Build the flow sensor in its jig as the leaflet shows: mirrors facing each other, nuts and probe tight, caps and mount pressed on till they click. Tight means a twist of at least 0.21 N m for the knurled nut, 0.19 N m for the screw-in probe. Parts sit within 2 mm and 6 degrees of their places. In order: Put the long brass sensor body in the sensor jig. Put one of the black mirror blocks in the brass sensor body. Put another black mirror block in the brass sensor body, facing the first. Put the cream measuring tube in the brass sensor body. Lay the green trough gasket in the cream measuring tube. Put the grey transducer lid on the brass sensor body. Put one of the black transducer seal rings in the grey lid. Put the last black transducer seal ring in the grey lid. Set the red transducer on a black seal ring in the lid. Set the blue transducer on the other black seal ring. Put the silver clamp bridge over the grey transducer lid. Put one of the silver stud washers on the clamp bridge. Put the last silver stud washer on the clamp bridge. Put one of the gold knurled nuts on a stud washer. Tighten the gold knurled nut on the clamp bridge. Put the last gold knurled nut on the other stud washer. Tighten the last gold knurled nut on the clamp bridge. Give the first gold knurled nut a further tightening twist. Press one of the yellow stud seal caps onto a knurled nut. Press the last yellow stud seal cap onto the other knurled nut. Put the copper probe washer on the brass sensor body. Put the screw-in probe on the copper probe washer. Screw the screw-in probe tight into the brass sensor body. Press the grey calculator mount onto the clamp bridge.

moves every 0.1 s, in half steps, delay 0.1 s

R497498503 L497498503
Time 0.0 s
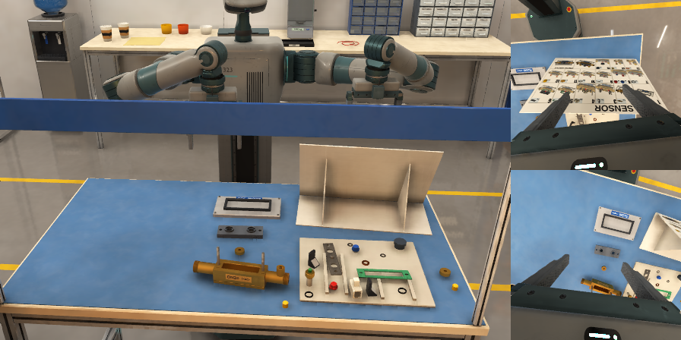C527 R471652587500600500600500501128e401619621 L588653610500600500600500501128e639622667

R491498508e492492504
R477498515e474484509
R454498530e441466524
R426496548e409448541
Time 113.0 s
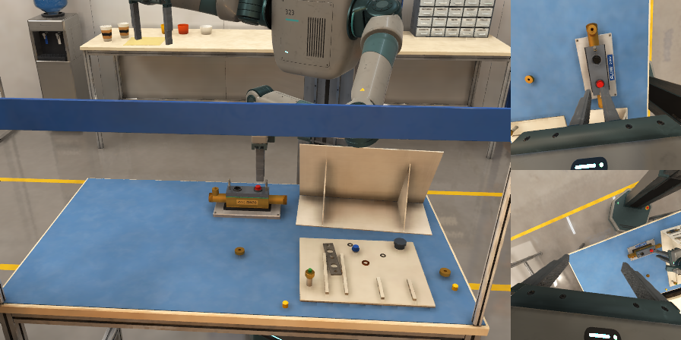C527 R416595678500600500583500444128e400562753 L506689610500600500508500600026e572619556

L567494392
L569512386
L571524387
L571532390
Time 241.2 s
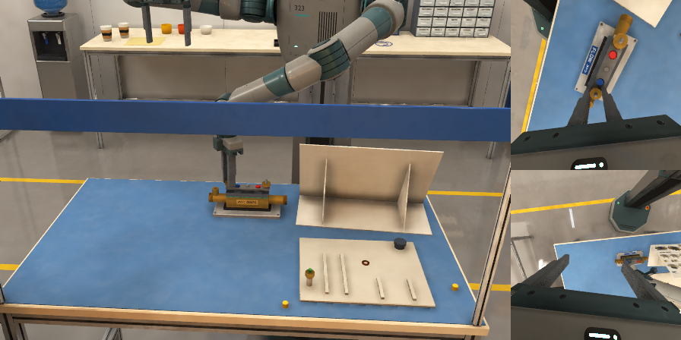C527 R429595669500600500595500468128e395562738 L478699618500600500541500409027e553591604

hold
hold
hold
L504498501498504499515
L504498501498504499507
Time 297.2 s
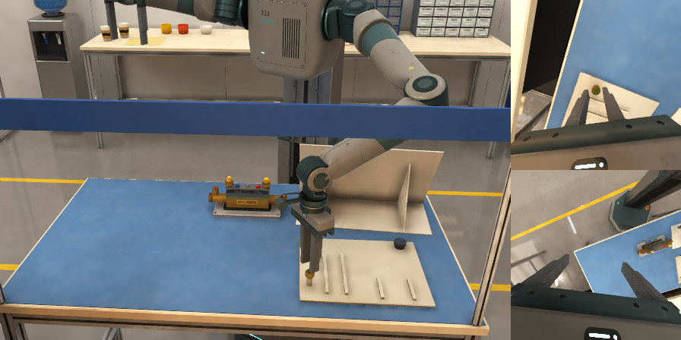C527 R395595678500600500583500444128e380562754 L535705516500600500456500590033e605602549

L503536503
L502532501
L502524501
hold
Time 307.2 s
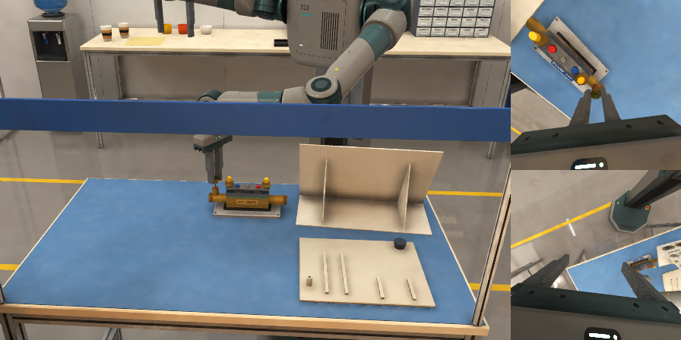C527 R431595705500600500583500444128e415562781 L467698620500600500435500424023e550619604

L503516500
hold
hold
hold
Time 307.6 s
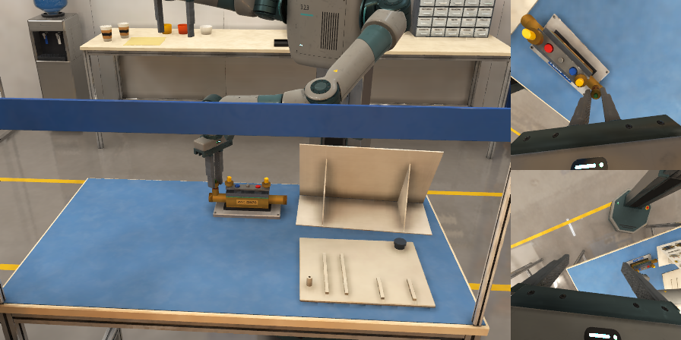C527 R431595705500600500583500444128e415562781 L467700619500600500435500424023e550620604

L502500501500548500500
L502500501500596500500
L502500501499632502500
L503500503500642503500
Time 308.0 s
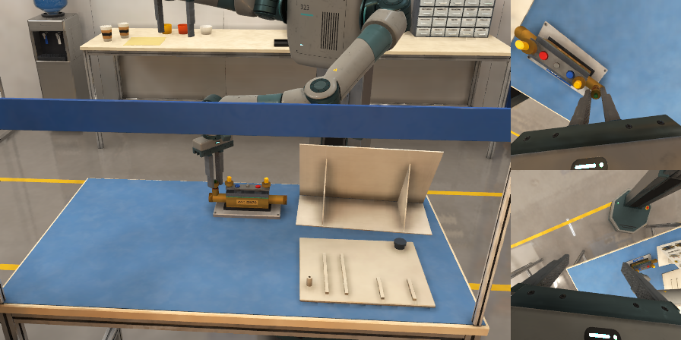C527 R431595705500600500583500444128e415562781 L467700619500600500414500450023e549618603

L504500501500644500500
L504500501500646500500
L504500501500646500500
L504500501500646500500
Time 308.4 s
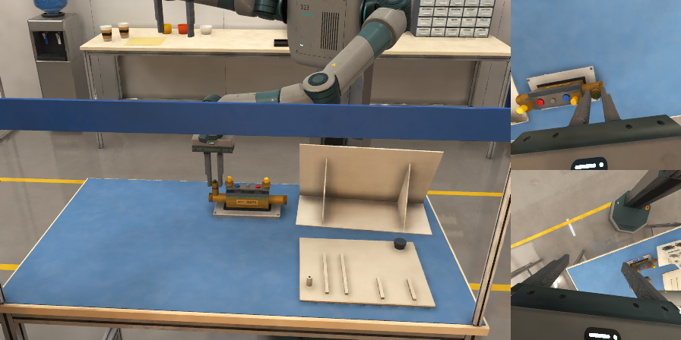C527 R431595705500600500583500444128e415562781 L467700619500600500405500532023e548614602

L504500501500646500500
L504500501500646500500
L504500501500646500500
L504498501500646500500
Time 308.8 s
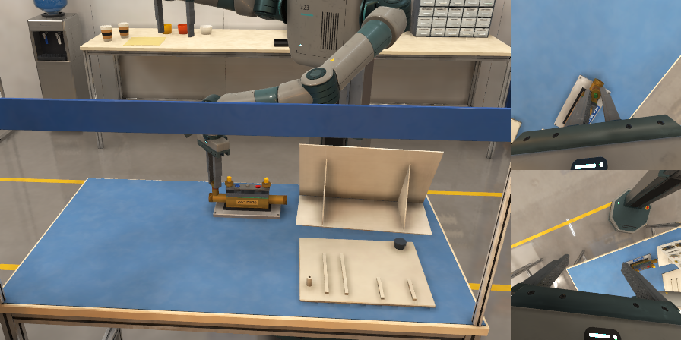C527 R431595705500600500583500444128e415562781 L467700619500600500463500593023e547610601

L504498501500646500500
L504498501500646500500
L504498501500646500500
L504498501500646500500
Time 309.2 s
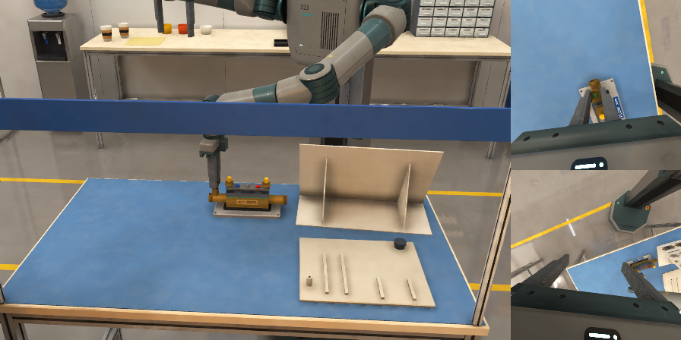C527 R431595705500600500583500444128e415562781 L467701620500600500546500589023e546607601

L504498501500646500500
L504498501500646500500
L504498501500646500500
L503498500500646500500
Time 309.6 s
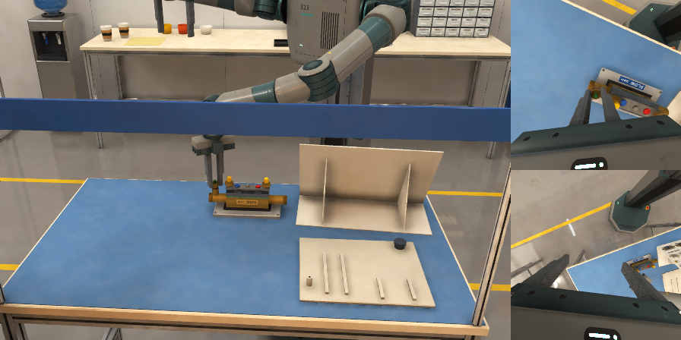C527 R431595705500600500583500444128e415562781 L467701620500600500598500522023e545604600

L503498500500646500500
L503498500500646500500
L503498500500646500500
L503498500500646500500
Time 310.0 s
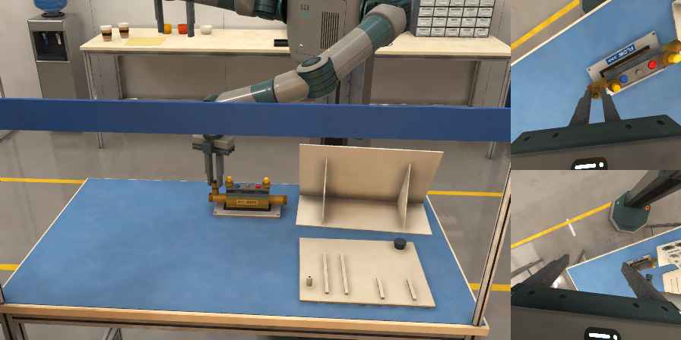C527 R431595705500600500583500444128e415562781 L467701620500600500580500440023e544602600

L503498500500646500500
L503498500500638500500
L503498500500598500500
hold
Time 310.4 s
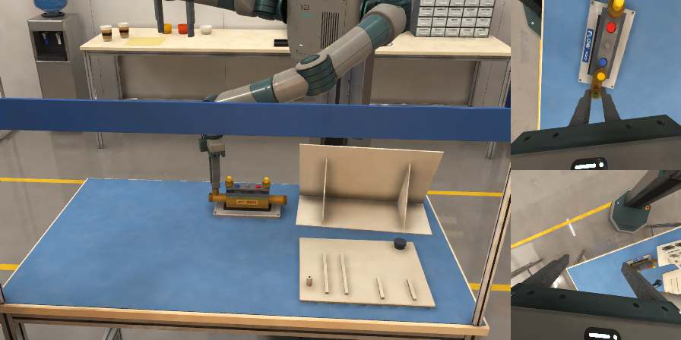C527 R431595705500600500583500444128e415562781 L467701619500600500510500400023e544601600

hold
L503498500502504501500
hold
hold
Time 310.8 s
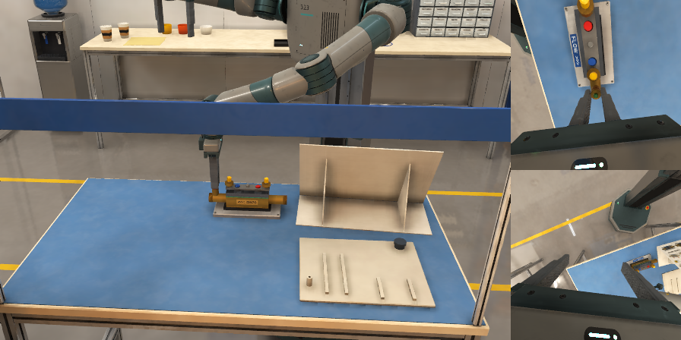C527 R431595705500600500583500444128e415562781 L467701619500600500496500400023e544601600

hold
L503498500500500500514
L503498500500500500507
hold
L503498503
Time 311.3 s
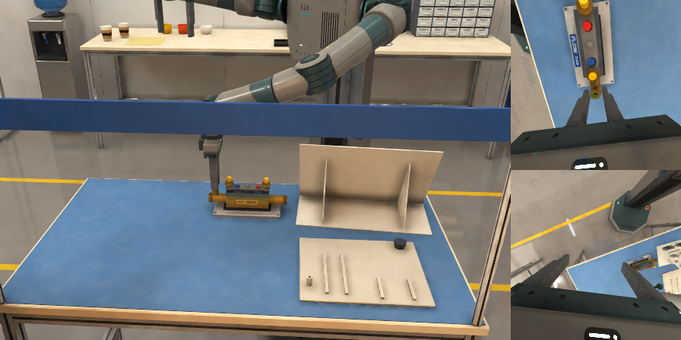C527 R431595705500600500583500444128e415562781 L467701619500600500496500400030e544601600

L503498503500476500500
L503498503500430500500
L503498503500390500500
L504498501500368500500
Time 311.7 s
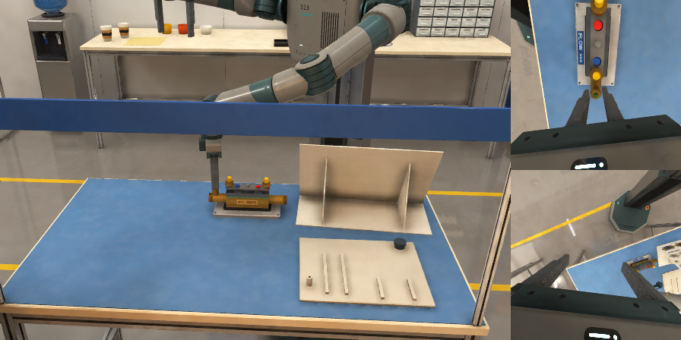C527 R431595705500600500583500444128e415562781 L467701619500600500528500404030e544602600

L503498500500360500500
L503498500500358500500
L503498500500358500500
L504498501500358500500
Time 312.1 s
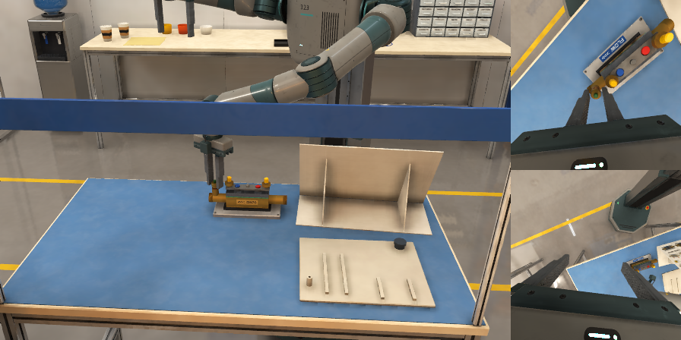C527 R431595705500600500583500444128e415562781 L467701619501600500590500456030e545603600

L504498501499358502500
L504498501499358502500
L502498501500358500500
L502498501500358500500
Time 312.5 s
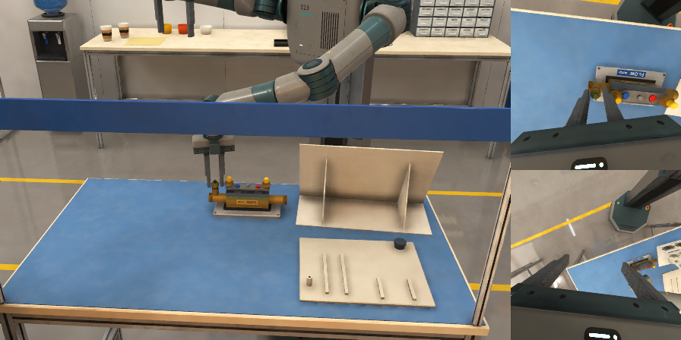C527 R431595705500600500583500444128e415562781 L467701619500600500593500537030e546605600

L503498503500358500500
L502498501499358502500
L503498500500358500500
L504498501500358500500
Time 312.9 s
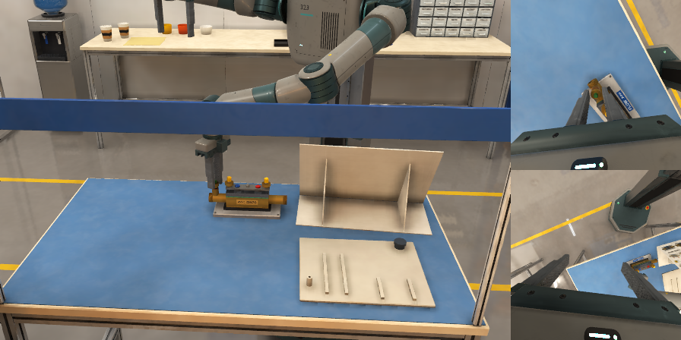C527 R431595705500600500583500444128e415562781 L467701619500600500534500594030e546608601

L504498501500358500500
L503498500499358502500
L503498500500358500500
L503498500500358500500
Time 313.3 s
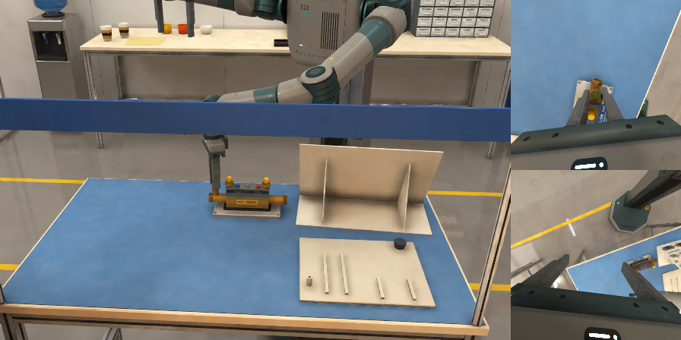C527 R431595705500600500583500444128e415562781 L467701619500600500452500588030e548611601

L503498503500358500500
L503498500500358500500
L504498501500358500500
L503498500500358500500
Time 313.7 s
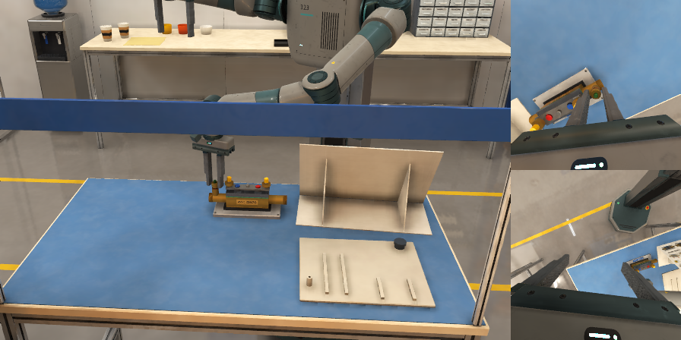C527 R431595705500600500583500444128e415562781 L467701619500600501403500523030e549615602

L503496500498354499500
L503498500500352500500
L503498503500352500500
L504498501500374500500
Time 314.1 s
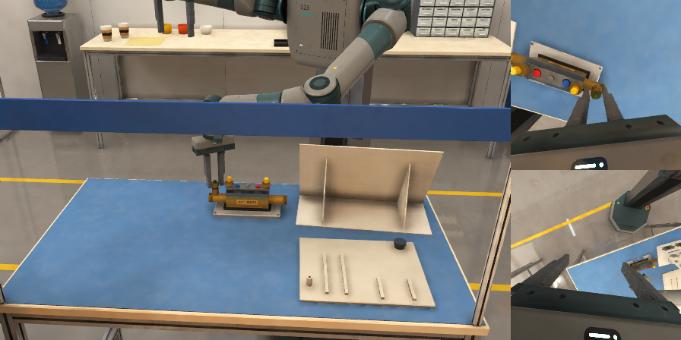C527 R431595705500600500583500444128e415562781 L467701619500600500420500441030e550619603

L504498501500420500500
L503496500500462500488
hold
hold
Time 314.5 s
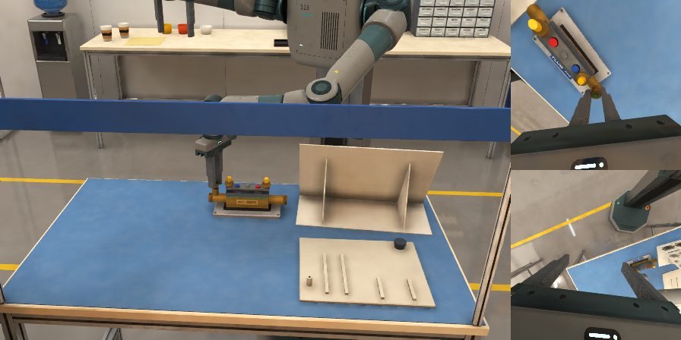C527 R431595705500600500583500444128e415562781 L467701619500600500445500416024e551621604

hold
L503498500500524500494
L502498501500570500500
L503498503500612500500
